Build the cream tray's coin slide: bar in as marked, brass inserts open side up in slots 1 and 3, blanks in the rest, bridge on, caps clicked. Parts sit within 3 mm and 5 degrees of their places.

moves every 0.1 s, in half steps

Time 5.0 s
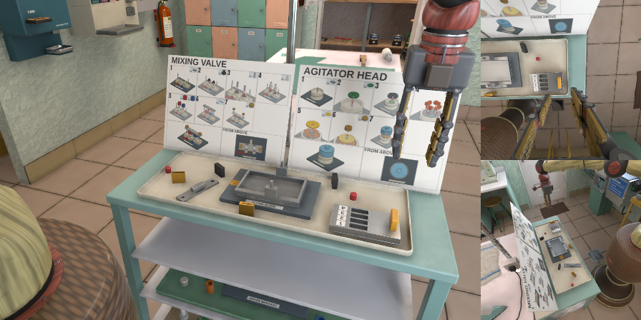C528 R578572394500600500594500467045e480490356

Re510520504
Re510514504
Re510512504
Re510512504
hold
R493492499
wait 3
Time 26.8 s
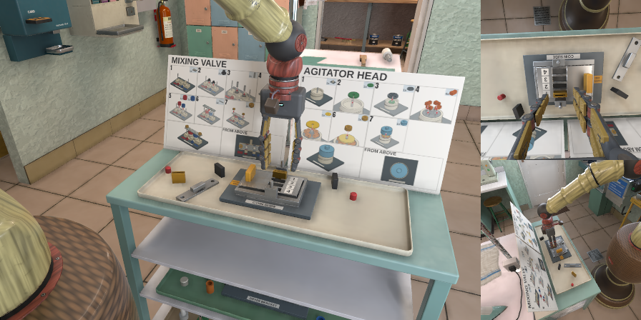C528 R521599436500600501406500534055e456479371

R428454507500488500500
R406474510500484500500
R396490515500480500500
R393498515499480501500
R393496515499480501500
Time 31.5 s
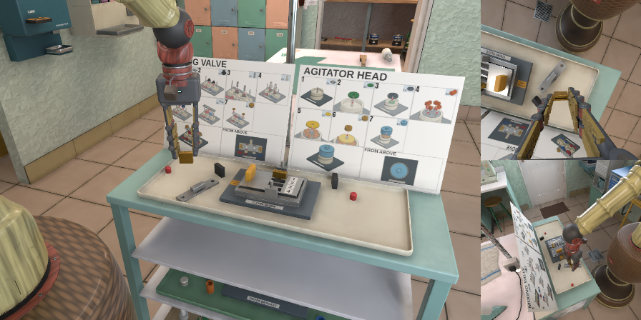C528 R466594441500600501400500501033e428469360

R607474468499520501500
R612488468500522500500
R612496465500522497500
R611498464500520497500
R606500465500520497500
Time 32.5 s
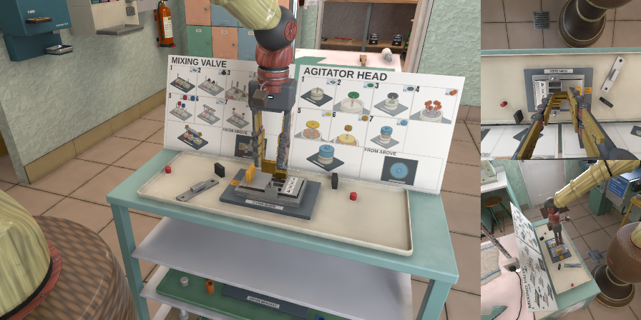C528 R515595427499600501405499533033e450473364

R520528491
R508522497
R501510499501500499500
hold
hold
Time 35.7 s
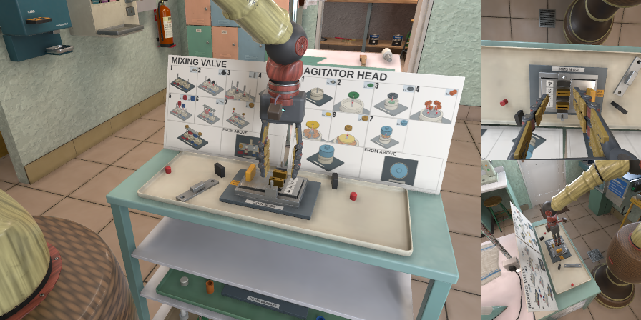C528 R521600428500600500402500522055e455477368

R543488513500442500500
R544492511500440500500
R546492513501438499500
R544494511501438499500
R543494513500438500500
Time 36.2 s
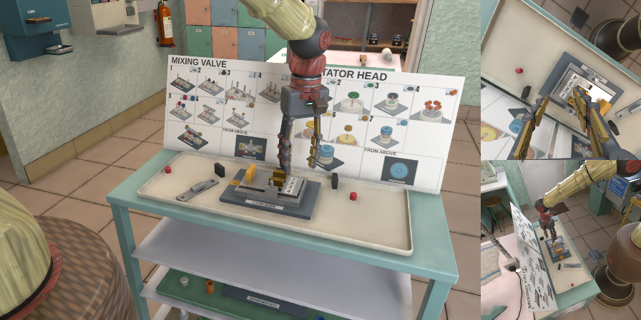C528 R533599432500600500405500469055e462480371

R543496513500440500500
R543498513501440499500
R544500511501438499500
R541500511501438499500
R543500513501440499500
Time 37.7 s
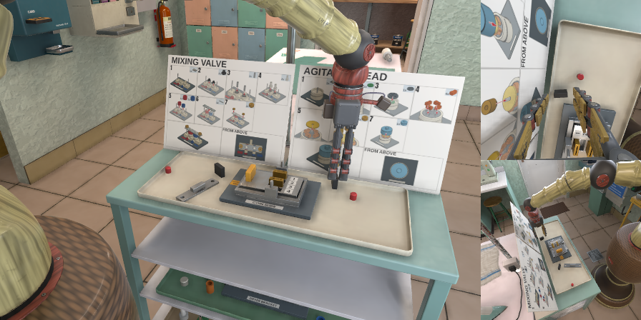C528 R557606439500600500485500401055e480493380

hold
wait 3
R494496500
hold
hold
hold
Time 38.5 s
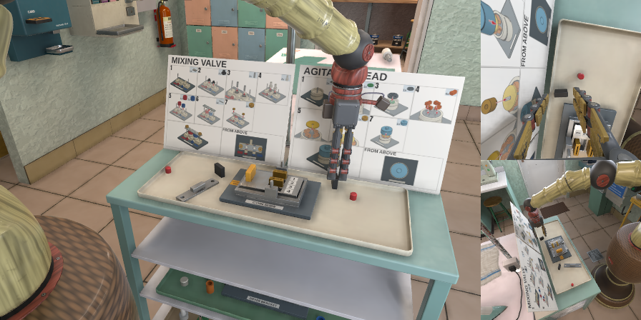C528 R556606439500600500485500401055e480493380

R497506500
R497514500
R497520500
R497516500499500499500
Re502540504
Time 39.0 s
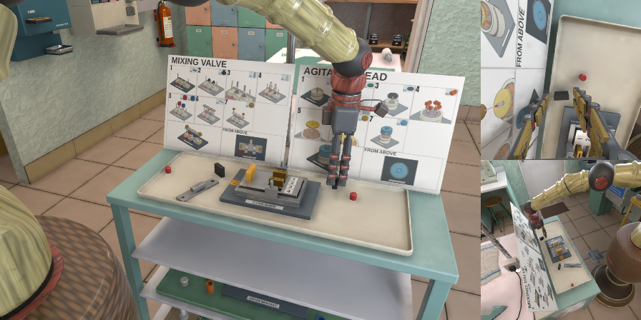C528 R556611439500600500485500401055e481496381

R496500499
hold
Re503528503
hold
Re504524504
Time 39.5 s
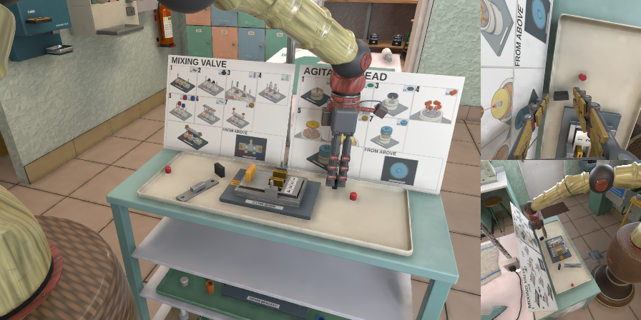C528 R556611439500600500485500401055e480498381

hold
hold
R499496499500500500460
R499496499500500500460
R499496499500500500460
R496496499
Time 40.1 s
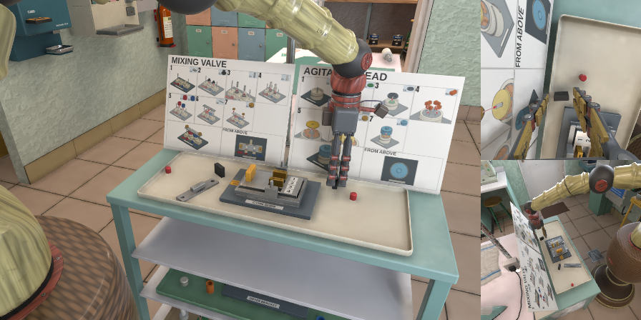C528 R557611439500600500485500401054e480498381

R496496499500500500460
R496496499500500500460
R497496500500500500460
hold
hold
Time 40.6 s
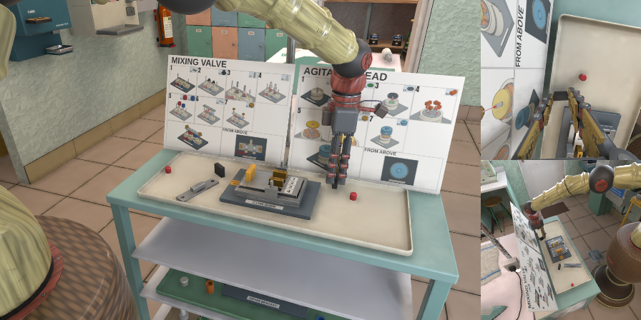C528 R556611439500600500485499401033e480498381

hold
R497492497
R496472499500502500500
R491448497501508499500
R480430495501526499500e481470494
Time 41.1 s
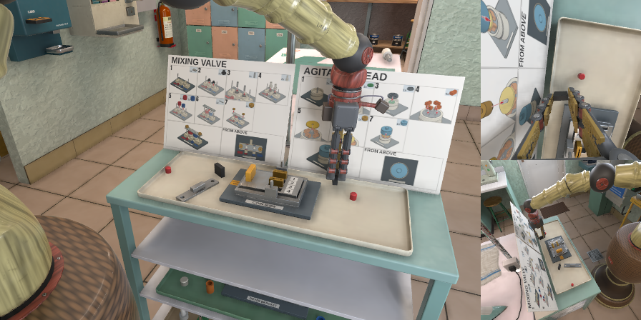C528 R556606439500600500482500402033e479495380

R463430490500544500500e474466490
R454444490499556501500e471470490
R454462490499560501500e474476492
R454480490499560501500e476484494
R456486492500560500500
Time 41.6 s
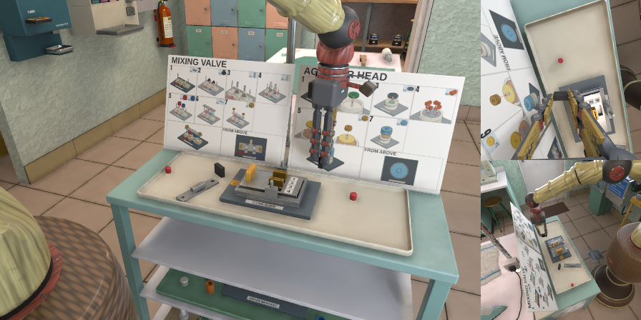C528 R546595437500600500440500420033e470486375

R454490490500560500500
R454492490500562500500
R454494490500562500500
R454496490500560500500
R454498490500560500500
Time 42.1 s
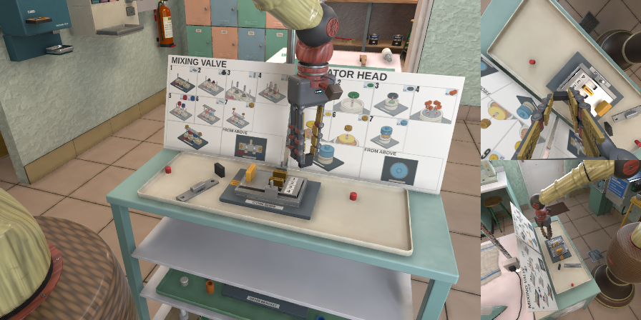C528 R535594434501600500407500463033e462480372

R454498490499560501500
R456498489500558503500
R460500490501554501500
R464500491500548500500
R469502493500542500500
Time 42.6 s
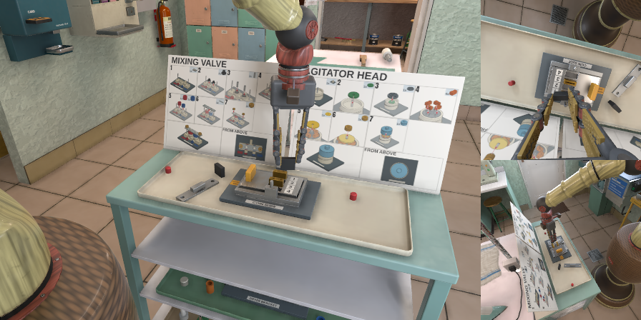C528 R525595432500600500401500511033e456477369

R473502494500534500500
R479502496500528500500
R483506495499520501500
R490506496499512501500
R494504497500506500500
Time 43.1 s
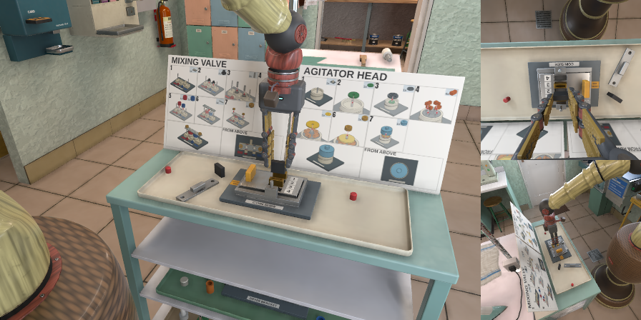C528 R520596431499600499406500533033e454476368

hold
hold
hold
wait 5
R500498497
Re501512499
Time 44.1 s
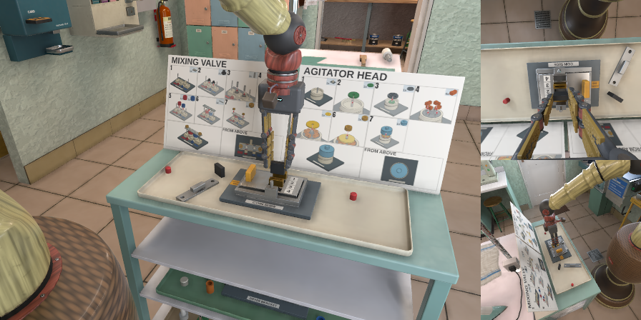C528 R520597431500600500406500534033e454476368

hold
hold
R499504499503500500500
R499512499
R499518499
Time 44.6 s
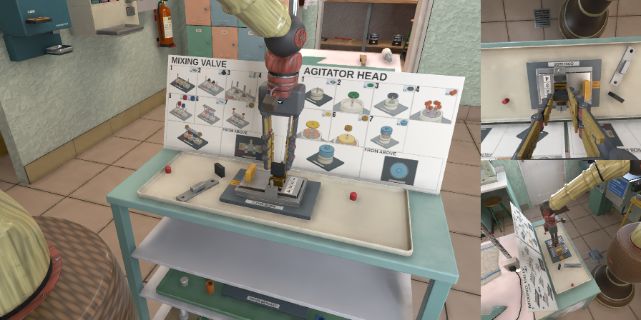C528 R520598431500600501406500534033e454477368

R499520499
R497518500
R497516500
R499516499
R500520497
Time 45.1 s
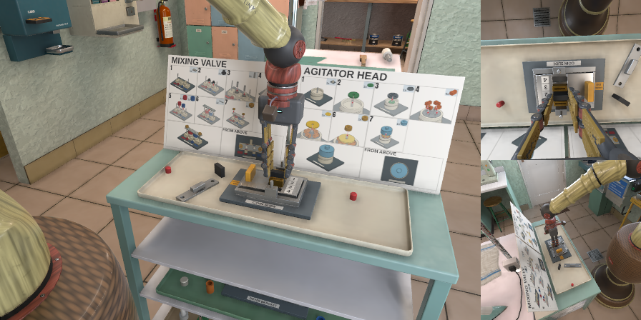C528 R520604431500600501406500534033e455479369

R500514497
R499502499
hold
hold
R499498499
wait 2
R499498499500500500523
R499496499
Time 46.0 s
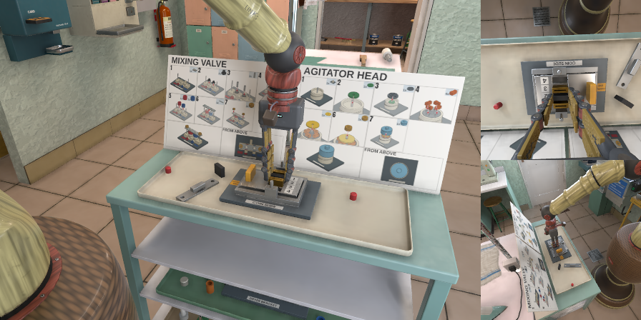C528 R520606431500600501406499534033e456480370

hold
R499494499
R499492499
R499488499
R494472500
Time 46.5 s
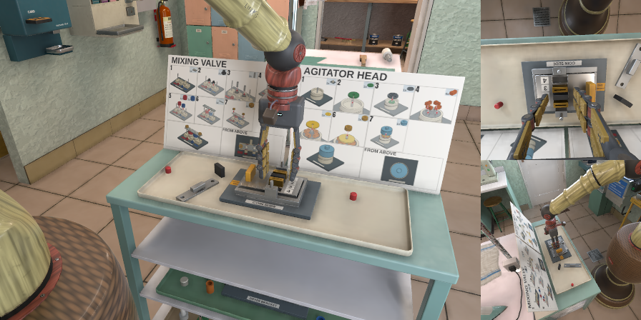C528 R520604431500600501406499534056e455480370

R487452505500504500500
R464444518500516500500
R439450533500528500500
R421466544500534500500
R418480547500536500500
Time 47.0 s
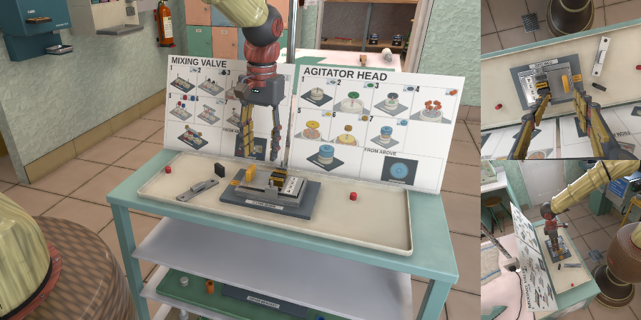C528 R507594439500600501415500552056e448473368

R418494547499538501500
R419500548501538501500
R421514544501536501500
R425526539501534501500
R442538530500528503500
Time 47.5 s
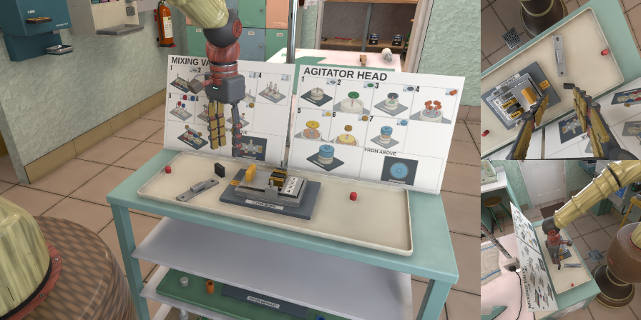C528 R487597450501600500435500576056e441473373

R461544521501518501500
R479542511501510501500
R492532503
R499516499
hold
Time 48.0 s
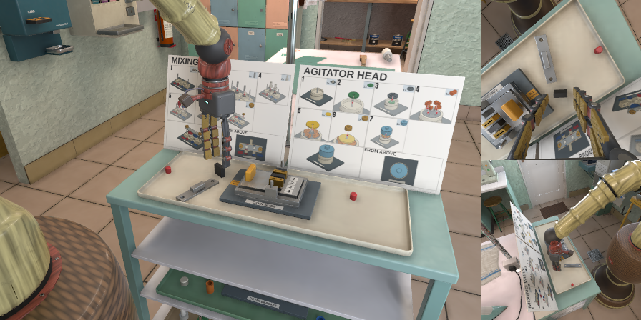C528 R483606453500600500441500580056e441477377

hold
hold
hold
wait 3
R503496497
hold
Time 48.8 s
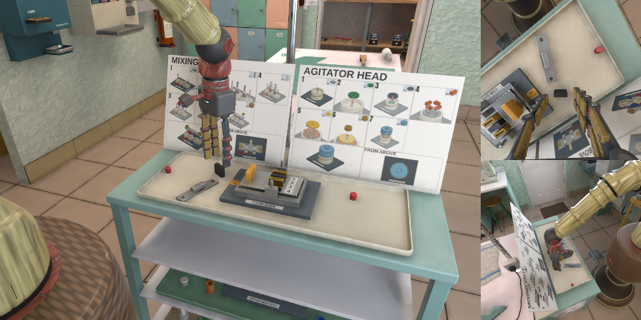C528 R484606453500600501440499580056e441477377

hold
hold
R501510496
R501520496
R501524496500502500500
R501518499
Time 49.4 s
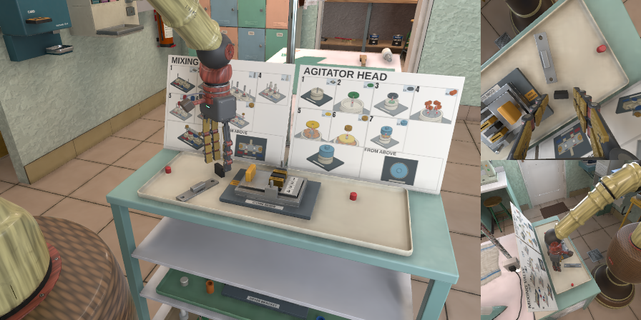C528 R484609453500600500441500581056e442478378

R500510497
Re497526500
hold
hold
R500498497500500500460
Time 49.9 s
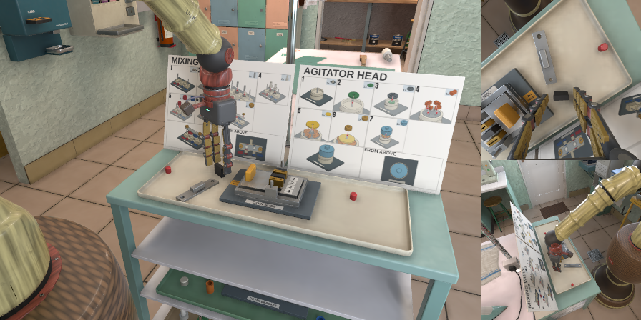C528 R484611453500600501441500581056e441480378

R500498497500500500460
R500498497500500500460
hold
hold
R500496497500500500460
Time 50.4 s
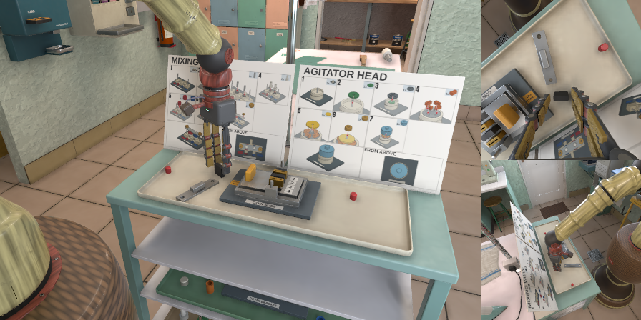C528 R484611453500600500441500581043e441480378

R500496497500500500460
R500496497500500500465
hold
hold
R501494496
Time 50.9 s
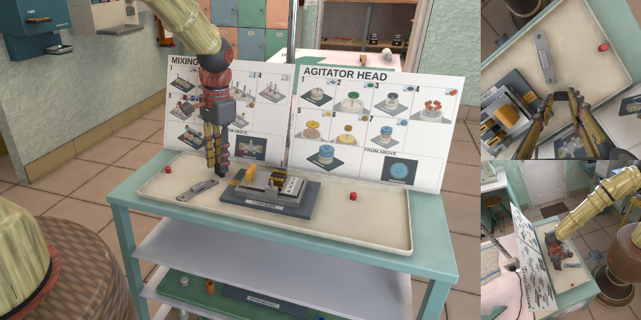C528 R484611453500600500441500581033e441480378

R501474496
R505450494500498500500
R517424485500492500500
R532414469500484500500
R549426450500474500500
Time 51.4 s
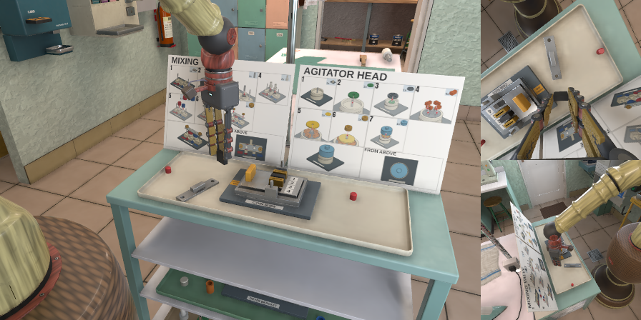C528 R487598450500600501437500577033e440474373

R563448439499468501500
R571472433499464501500
R573488434499464499500
R569498436499466499500
R563500441499468499500
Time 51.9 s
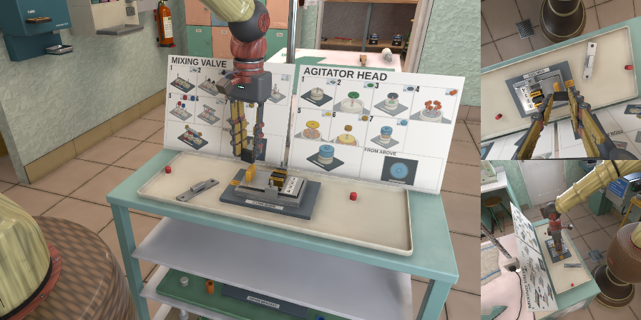C528 R504591434499600501417499555033e444470365

R555504447499472499500
R548506455499476499500
R538512462499480499500
R529514469500484500500
R516516480501490499500
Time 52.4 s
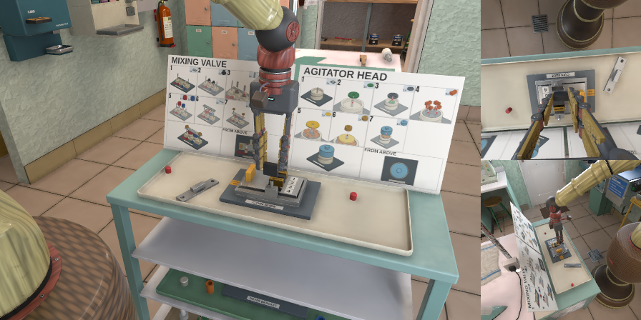C528 R516594423499600500407499537033e449471363

R510514490501494499500
hold
hold
R499496499
hold
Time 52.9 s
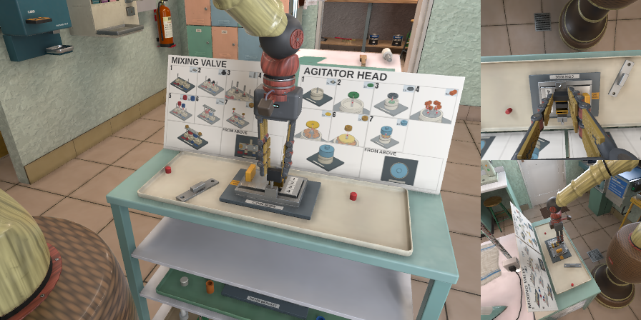C528 R517597422500600501406500534033e450472363

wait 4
R497496500
hold
R496496499
hold
hold
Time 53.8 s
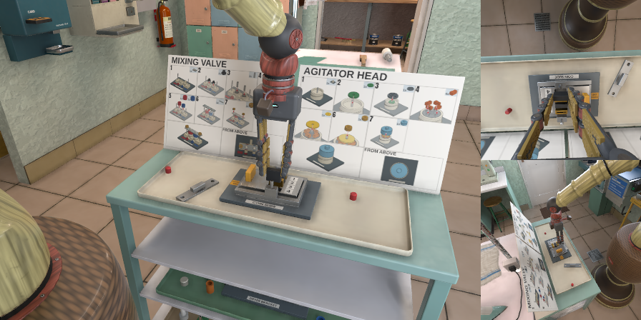C528 R517597422500600501406500534033e450472363

Re499526499
Re499526499
hold
R499500499
R499506499
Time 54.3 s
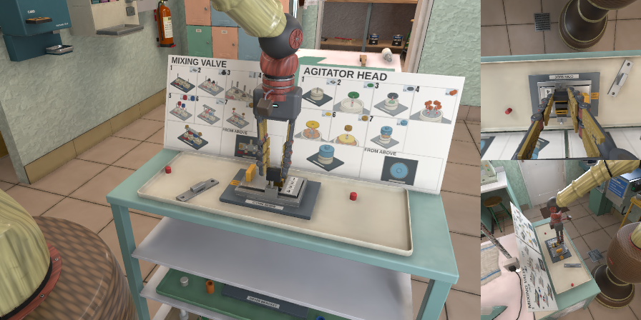C528 R517597422500600501406500534033e450473362

R497514500
R497520500
R497522500
R499518499501500499500
R499516499
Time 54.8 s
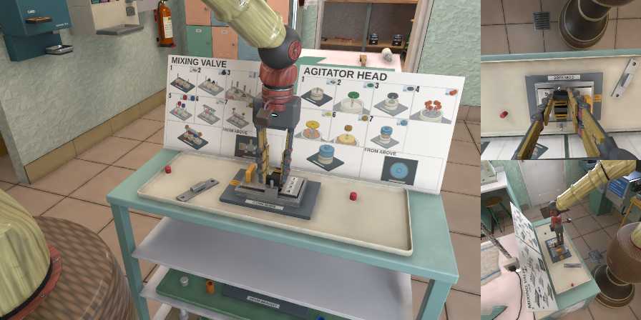C528 R517602423500600501406500534033e451475364

R499516499
R499520499
R499512499
hold
hold
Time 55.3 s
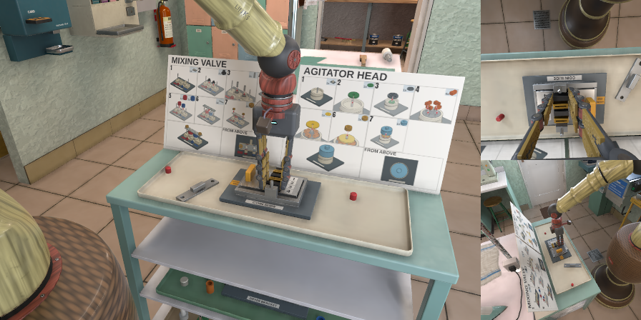C528 R517606423500600501406500534033e452477364

hold
hold
hold
Re503514503
hold
hold
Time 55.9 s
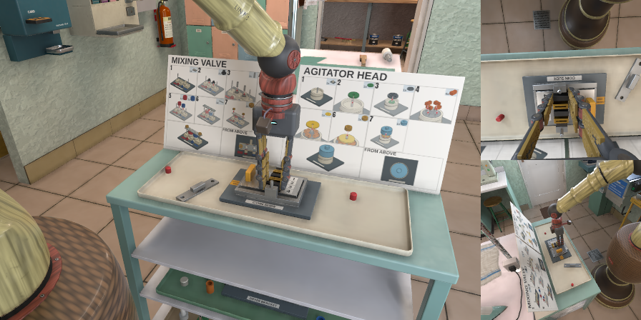C528 R517606423500600501406500534033e452477364

R499498499500500500511
R499496499
hold
R499494499
hold
R499488499
R497472497
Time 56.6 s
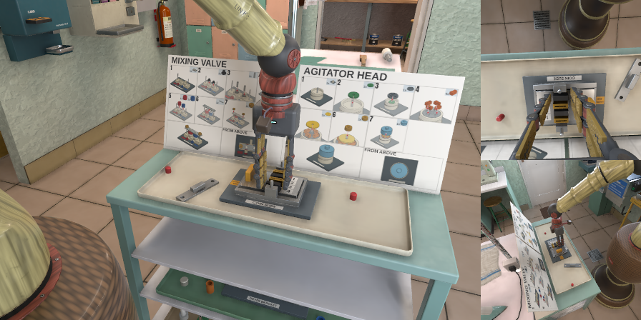C528 R517605423500600501406500534044e452477364

R493452499500502500500
R470442505500508500500
R442444512500514500500e459478486
R417462521499520499500e453482489
R402482523499524501500e456488494
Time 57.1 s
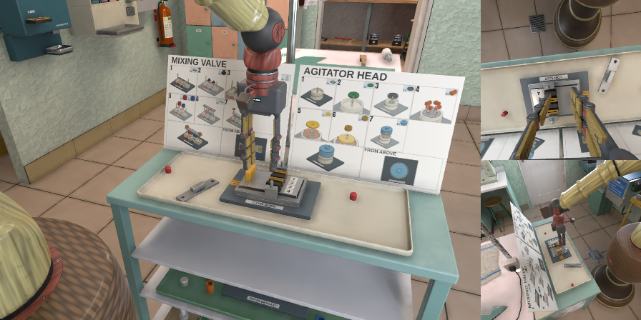C528 R507594425501600501410500543044e443471360

R396496526499526501500e459488497
R398500525499526501500e460492496
R398498525500526500500e462492494
R400502522501524501500e467496497
R414520518501520501500e480504506
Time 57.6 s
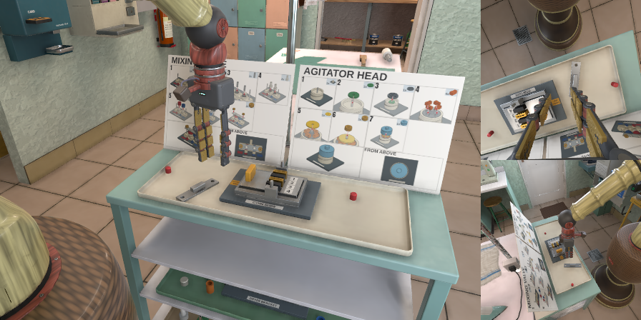C528 R481594432502600500422501562044e431468357

R434544515500516503500e494516519
R461560510500510503500
R482560505500506503500
R496548499
R498532496
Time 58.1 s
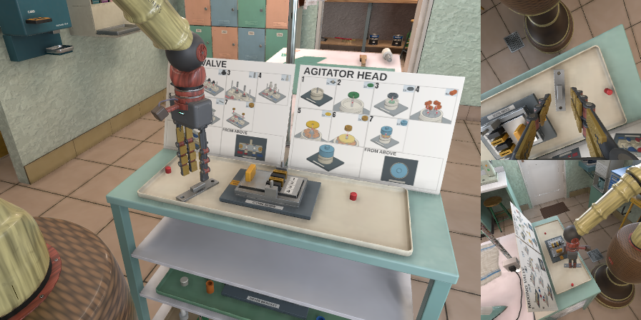C528 R471607434500600499427501569044e431473362

R500514494
R500502497
hold
hold
hold
hold
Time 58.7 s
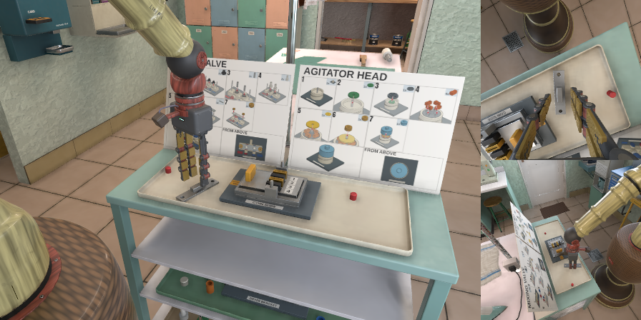C528 R471609434500600499427501569044e432474363

hold
R503496497
hold
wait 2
R503508494
R503518494501500501500
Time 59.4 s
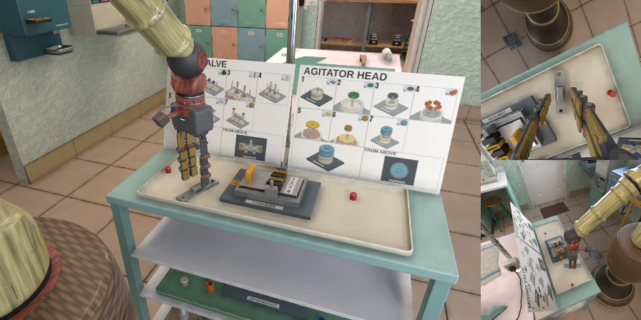C528 R471610434500600500427501569044e432474363

R503522494
R504516496503500500500
R501508496
hold
hold
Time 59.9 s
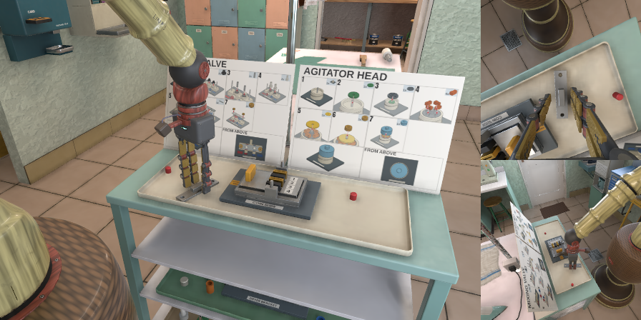C528 R472614433500600501427499569044e433475364

hold
R501498499500500500460
R501498499500500500460
R500496497500500500460
R500496497
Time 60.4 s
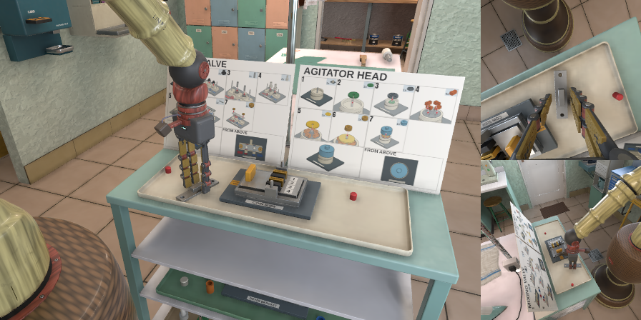C528 R472614433500600501427500568038e433475364

R500496497500500500460
hold
hold
hold
hold
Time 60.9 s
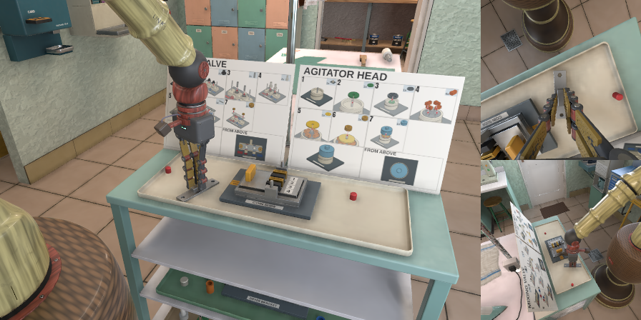C528 R472614433500600500427500568014e433475364

hold
R501494496
R501474496
R506446497
R517418497500496500500
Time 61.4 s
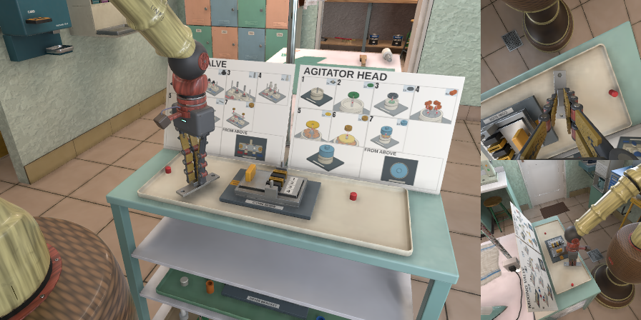C528 R472607433500600501427500568013e432473362

R534406493500492500500
R559412492500486500500
R583430490499480501500
R600458490499476501500
R607478488500474500500
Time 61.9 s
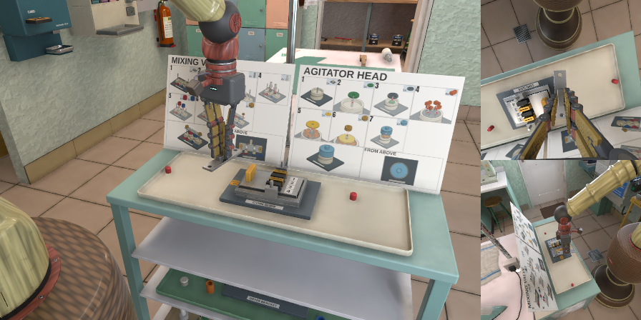C528 R491591432499600501417499556013e435467359

R606492487500476497500
R599496485500476497500
R586500487500478497500
R575502490500482497500
R561504494500486497500
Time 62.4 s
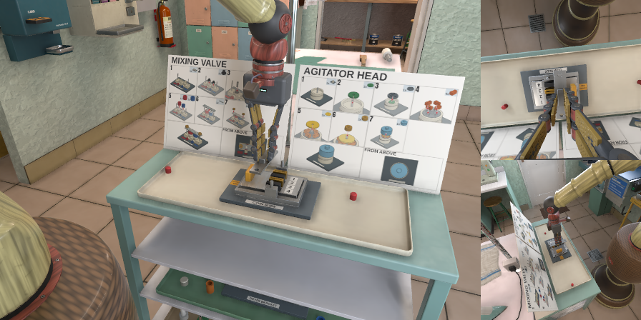C528 R514591429499600500408499539013e447471364

R547508494501488499500
R530510495501492499500
R517510497
R506504497
R500498500500498500500
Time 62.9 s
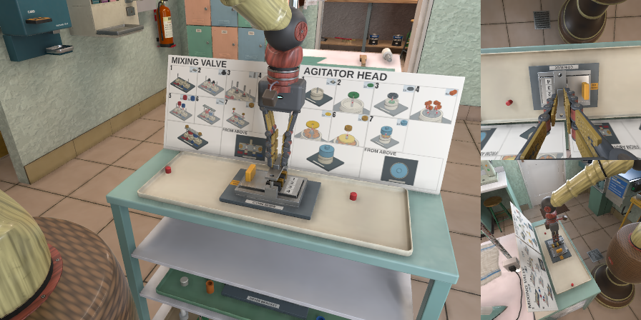C528 R520594429499600501406499535013e452473366

R499494499
hold
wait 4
R497496500
R494496500
hold
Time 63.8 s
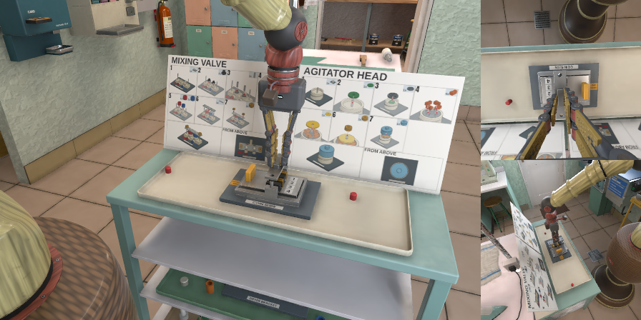C528 R519594429499600501406499534013e452473366

hold
hold
R500502500499500499500
R500510503
R500514503
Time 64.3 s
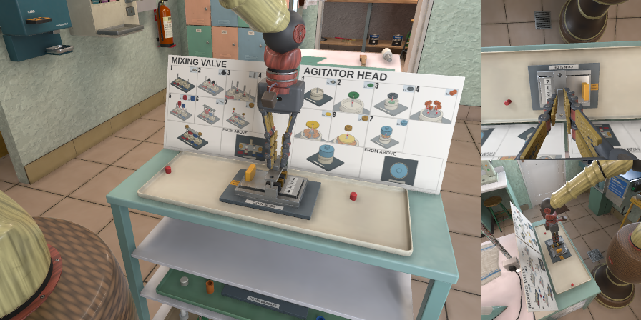C528 R519596430500600500406500534013e453474367

R500514500
R498520496
R499526499
R499516499
hold
